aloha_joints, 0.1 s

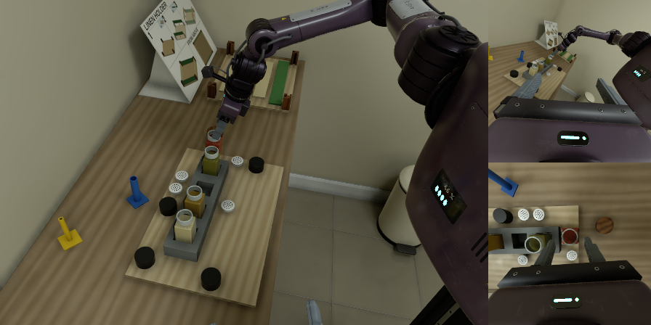R joints 95 105 -115 101 -50 -9 -80, 367 -572 137, 31 -10 -94, -31 -95 0, 58. L joints 26 52 -20 113 -67 41 -113, 396 67 370, -18 -97 -16, -89 9 44, 110. Torso joints 820. Camera 473 238 805, -16 -70 -70, -99 16 7
[0.451, 0.900, -0.357, 1.967, -1.176, 0.714, -1.966, 1.00, 1.651, 1.838, -2.015, 1.757, -0.881, -0.152, -1.388, 0.52, 0.820]

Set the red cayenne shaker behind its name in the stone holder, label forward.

[0.453, 0.899, -0.359, 1.965, -1.176, 0.714, -1.966, 1.00, 1.631, 1.794, -2.056, 1.716, -0.818, -0.140, -1.381, 0.52, 0.820]
